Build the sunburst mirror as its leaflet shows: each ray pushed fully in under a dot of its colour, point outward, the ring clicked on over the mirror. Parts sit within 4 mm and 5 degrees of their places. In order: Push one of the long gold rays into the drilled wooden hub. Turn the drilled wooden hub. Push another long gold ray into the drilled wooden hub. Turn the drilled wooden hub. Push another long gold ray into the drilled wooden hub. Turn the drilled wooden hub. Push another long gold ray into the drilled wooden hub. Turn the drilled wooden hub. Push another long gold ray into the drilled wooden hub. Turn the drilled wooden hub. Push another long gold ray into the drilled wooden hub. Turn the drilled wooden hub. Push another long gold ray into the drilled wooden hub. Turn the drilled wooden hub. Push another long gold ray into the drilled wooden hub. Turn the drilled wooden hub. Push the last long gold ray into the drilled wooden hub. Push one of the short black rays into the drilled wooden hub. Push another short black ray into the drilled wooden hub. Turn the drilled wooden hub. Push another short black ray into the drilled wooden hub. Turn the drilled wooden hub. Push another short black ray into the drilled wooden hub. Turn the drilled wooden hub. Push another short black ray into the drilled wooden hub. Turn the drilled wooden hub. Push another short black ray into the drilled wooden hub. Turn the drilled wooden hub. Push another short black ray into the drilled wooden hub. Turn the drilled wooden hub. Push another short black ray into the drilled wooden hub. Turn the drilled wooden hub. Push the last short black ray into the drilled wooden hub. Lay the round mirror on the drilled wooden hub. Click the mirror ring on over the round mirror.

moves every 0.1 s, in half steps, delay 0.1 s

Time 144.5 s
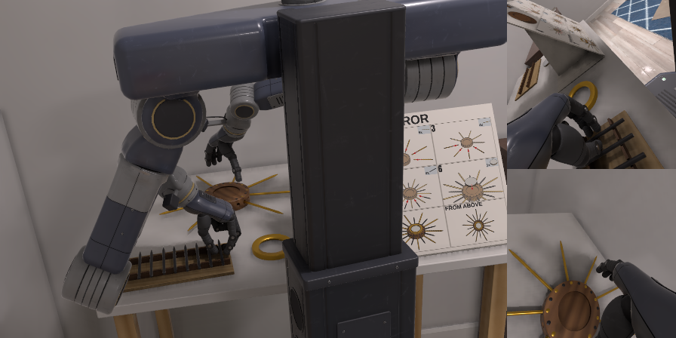C524 R467649585500600497447503585096t515474615i521620615m504620616r487621613l472617592e559580558 L467664517500600500401500484004t515463625i523444626m507443625r490459566l478461559e425630444

Lt500498500i500506500m500505500
Lt501495498i500502499m500501499
Lt501490497i499504498m499502498r500500498l501500499
Lt502485494i499505497m499504497r500500497l501500497
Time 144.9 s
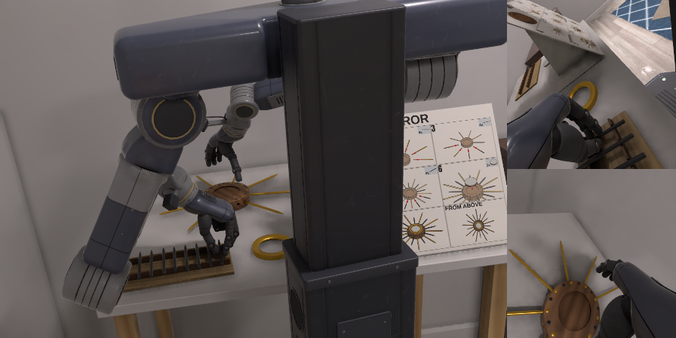C524 R467649585500600497447503585096t515474615i521620615m504620616r487621613l472617592e559580558 L467663517500600500401500484003t515463625i524446626m507445625r490459566l478461559e425630444

Lt502486495
Li499507497m500506497r500500497
Lr500500497l500500498
L504500497i498507497l500500498
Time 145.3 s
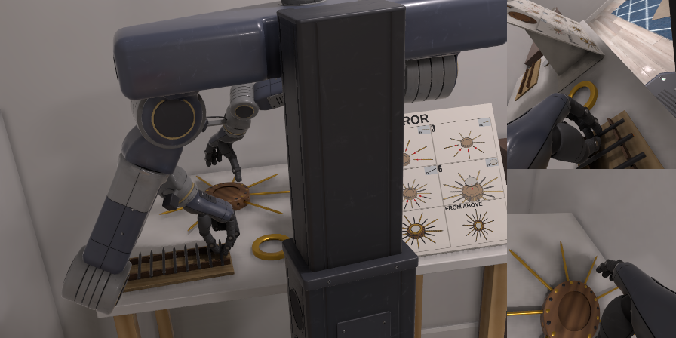C524 R467649585500600497447503585096t515474615i521620615m504620616r487621613l472617592e559580558 L467664517500600500401500484001t515461624i524445625m506444625r491460563l479461556e425630443

Lr500500497l500499498
hold
R503502499500498500500 L501498498r499500497l500499498
R503518499500486500500 L501492498
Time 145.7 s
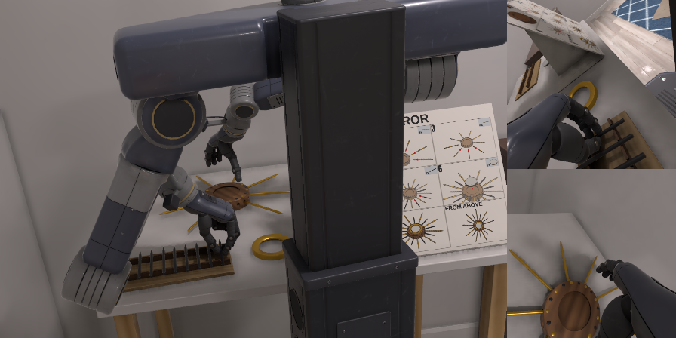C524 R467649585500600497446503584096t515474615i521620615m504620616r487621613l472617592e559581558 L467664517500600500401500484001t515461624i524445625m507445625r490460559l479460554e425630443

R503536499500474500500 L500482500
R503546499501470503500e512520495 L493468512500496500500r500499498l500499498
R503546499501470503500 L485456526499490502500
R503544499499476502500 L479464534498478503500
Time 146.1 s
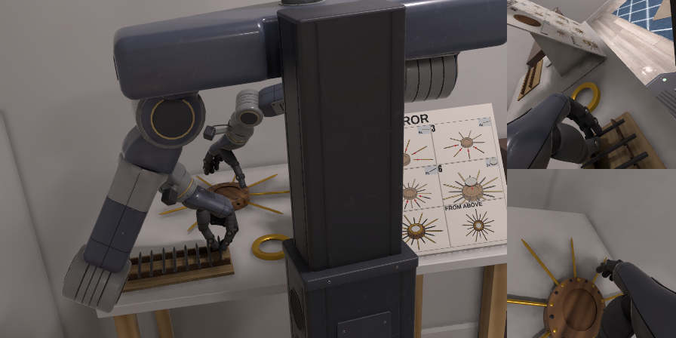C524 R468659585500600497430502571096t515474615i521620615m504620616r487621613l472617592e561585557 L465657520499600500402499481001t515461624i524445625m507445625r490459557l478459551e424630447

R503538499500484500500 L473480540499468506500
R502524497 L470492545499466506500r500498499
R500510496t500503502i500496503m500496503r500495503l500495504 L470496545499466506500
R501502498499498502500t500512507i500488508m500489508r500487508l500488509 L470498545499464506500
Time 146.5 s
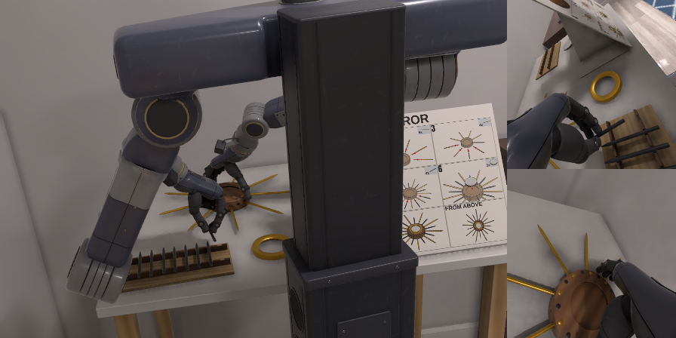C524 R468665585501600497425503566096t515474615i521619616m504620617r487620613l472616593e561588556 L458655529496600497410495457001t515461624i524445625m507445625r490457556l478458551e423630453

R503498499500496500500i500488508m500488508l500489509 L469500547499464506500
Ri500494504m500491505r500488506l500491506 L469502547496466507500
R502500497500498500500t500503501i500494502m500499499r500494502l500498501 L472500546497466505500
R502502492500496500500t500502500i500491504m500499499 L470500545497464505500
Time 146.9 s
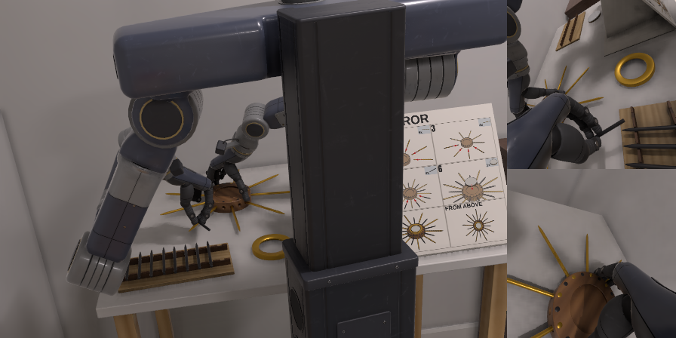C524 R467664586500600497423502564096t515480619i521613621m504611623r487608621l472603603e561588556 L451655540493599493425490435001t515461624i524445625m507445625r490457556l478458551e421629459

R501502487500496500500t500509502i500488504m500497499r500498500 L469502547497464505500
R498502483498496499500t501512503i500488504m500496501 L470502545497466505500
R498500478498494499500t501512504i500486505m500493503r500497501l499502499 L470500545497466505500
R498500476497494501500t500514504i500484506m500492503r500494501l499500500 L469500547495466504500
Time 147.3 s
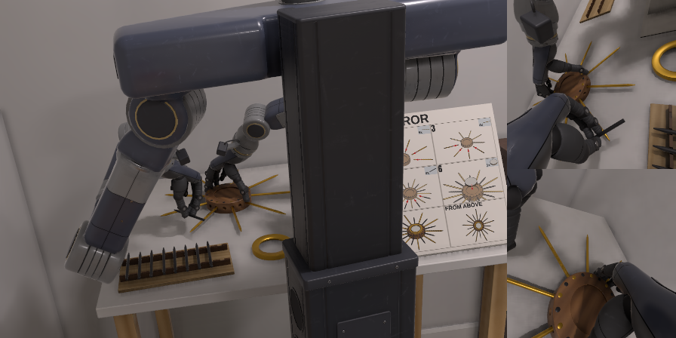C524 R467664583501600498421502561096t515483620i521613621m504612623r487607621l473600604e562588556 L444655550492599487445485418001t515461624i524445625m507445625r490457556l478458551e419628466

R497500480499494502500t499513503r501495502e496496503 L469500547495466504500
R496502482r501497501 L469500547495464504500
R498502483498496499500 L467502546495464504500
L467502546495466502500
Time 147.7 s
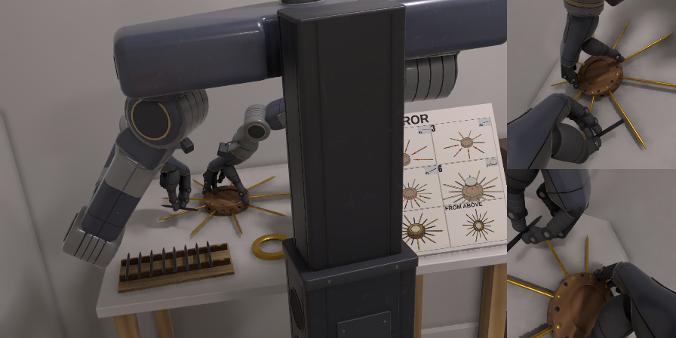C524 R466664580500600497419501559096t515482620i521612622m504610624r487606621l473598606e562587556 L438656559493598481466480408001t515461624i524445625m507445625r490457556l478458551e416624475

L470502545495466502500e487476543
L474504547495464502500
L479508550495466502500
L490518547495468502500
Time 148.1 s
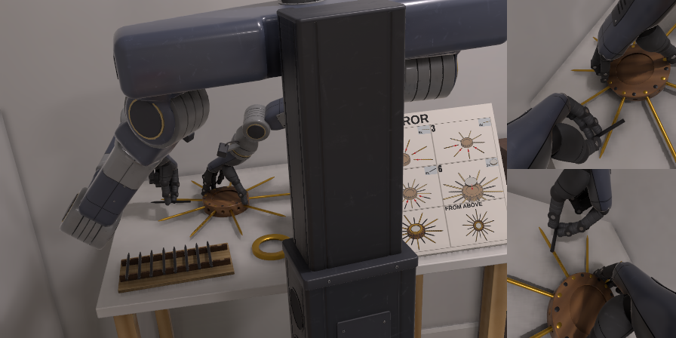C524 R466664580500600497419502558096t515482620i521612622m504610624r487606621l473598606e562587556 L431657571499597474495474403001t515461624i524445625m507445625r490457556l478458551e415619485

Rt498514503r501498501 L502526542497470501500
L516526529499482502500
L524522514
L517514503
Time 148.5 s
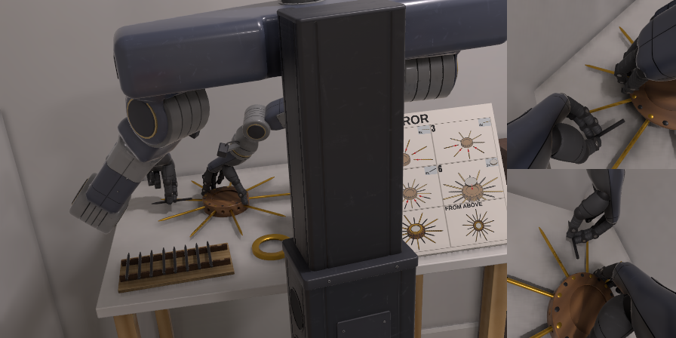C524 R466664580500600497419501558096t515482620i521612622m504610624r487606622l472598605e562587556 L433662578502596472508472404001t515461624i524445625m507445625r490457556l478458551e418619492

R501504494t497514503m501494501r500499500
hold
L501498498
hold
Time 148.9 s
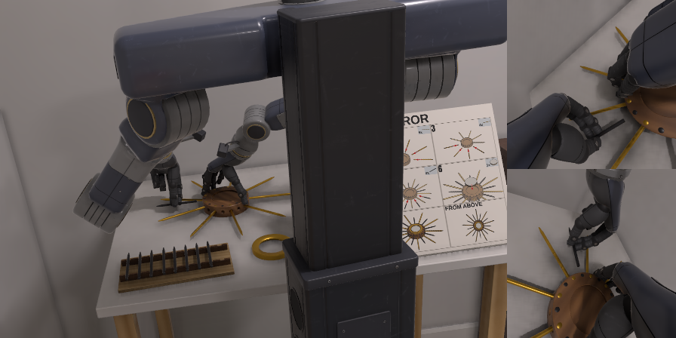C524 R466664580500600497419501559096t514482620i521612622m504611624r487606621l472599605e562587556 L434664578502596473508473404001t515461624i524445625m507445625r490457556l478458551e418619491

L503498499503498499500
L505502496509498500500
L508504493517498503500
L509506491522496505500
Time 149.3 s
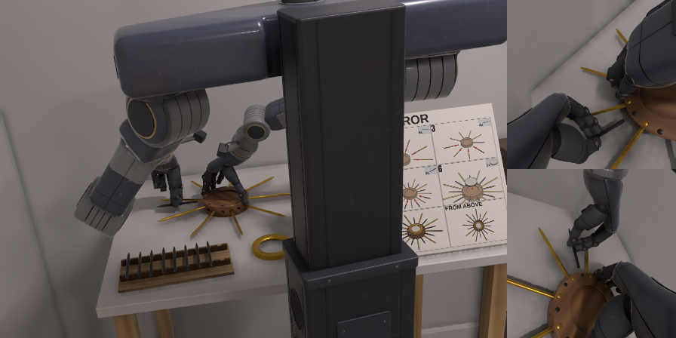C524 R466664580500600497419501559096t514482620i521612622m504611624r487606621l472599605e562587556 L435664578501598481510481402001t515461624i524445625m507445625r490457556l478458551e419622488

L507504492525496505500
L507504492525496505500e515528456
L508502493522496505500
L512500495515498502500
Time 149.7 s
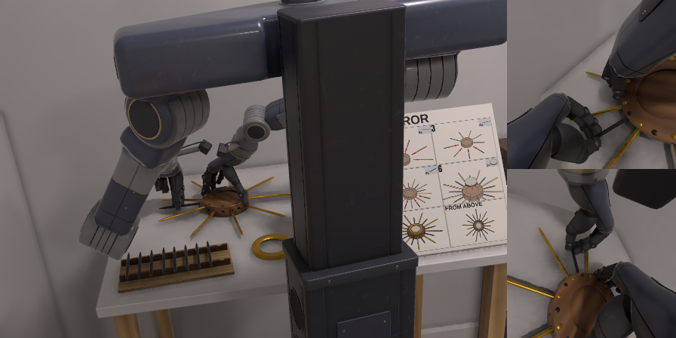C524 R466664580500600497419501559096t514482620i521612622m504611624r487606621l472599605e562587556 L437665577498600498514499401001t515461624i524445625m507445625r490457556l478458551e423628478

L513498498
L510500499502500501500
L512500500
L513498501
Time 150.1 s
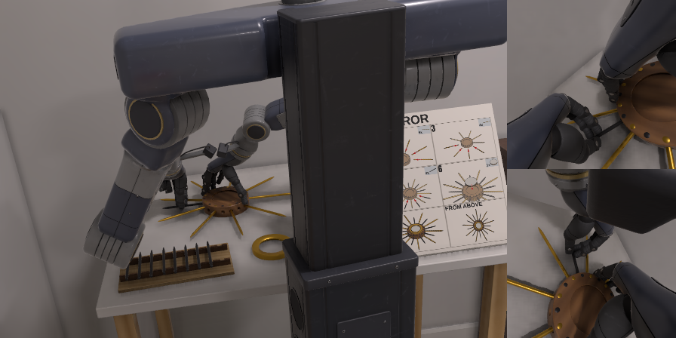C524 R466664580500600497419501559096t514482620i521612622m504611624r487606621l472599605e562587556 L439665577498600500513500401001t515461624i524445625m507445625r490457556l478458551e425630476

Rt500514503i500485505r501497501 L512498500
L512498500
L514498499
L513498501
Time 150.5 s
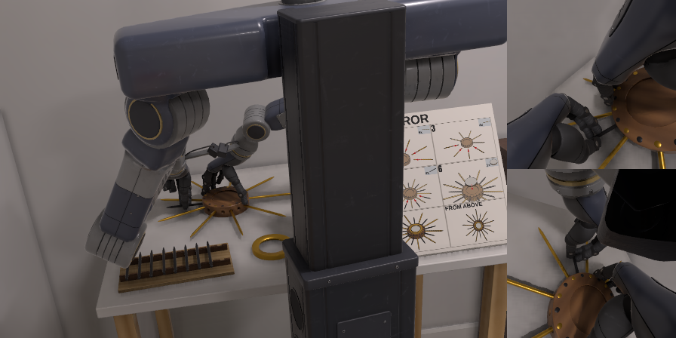C524 R466664580499600497419501559096t514482620i521612622m504611624r487606622l472599605e562587556 L441665578498600500513500401001t515461624i524446625m507445625r490457556l478458551e425630477

L512500500
L510500499
L513498498
L513498501
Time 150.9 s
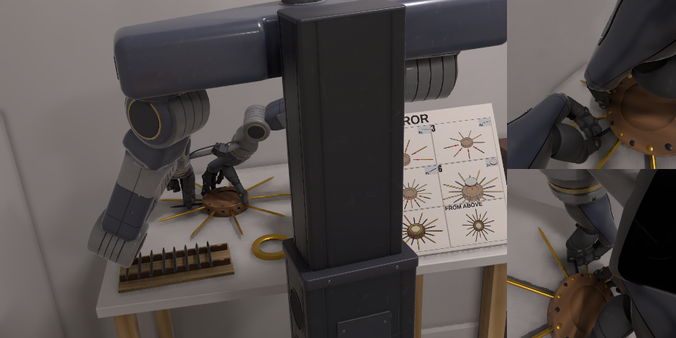C524 R466664580499600497419501559096t514482620i521612622m504611624r487606622l472599605e562587556 L444665578498600500514500401001t515461624i524446625m507445625r490457556l478458551e426630478

L512500500
hold
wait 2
Lt501493498i499504499m500503499
Lt500499500i500501500m500501500
